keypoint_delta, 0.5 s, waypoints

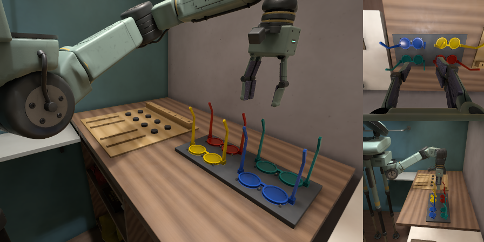R 195 108 442, -2 100 -2, -65 0 76, 60. Base. Camera 1135, 1 37 93, 100 -3 0

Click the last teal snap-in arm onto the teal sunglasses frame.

done
